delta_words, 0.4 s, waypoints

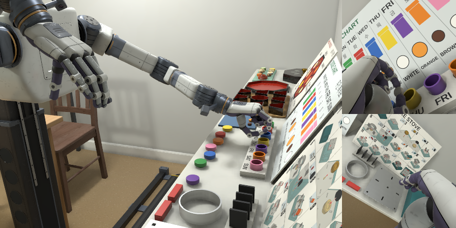R -180 158 576, 0 100 0, 92 0 -38, 96, tips 15 -12 123, 21 106 124, 4 106 125, -13 107 122, -28 104 102. L 271 409 932, 51 84 -21, -77 55 32, 5, tips 18 -32 106, 18 -60 109, 7 -45 66, -10 -42 58, -22 -41 53. Base. Camera 459, -2 33 94, 100 5 0

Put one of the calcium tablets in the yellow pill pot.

R away 1 L right 3 down 6 near 6 tipnear 1 tipright 1 close 3t500499499i500504498m500500500r500500500l500501501 B500500500
